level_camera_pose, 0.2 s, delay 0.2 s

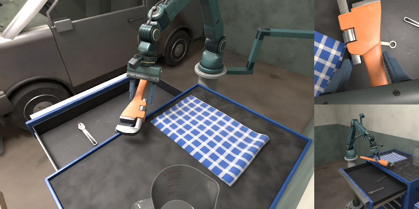R -62 419 533, -16 94 -31, -98 -10 19, 59. Camera 603, -1 65 76, 100 1 0
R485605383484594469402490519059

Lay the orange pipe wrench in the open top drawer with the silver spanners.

R475605397477593472413493549050
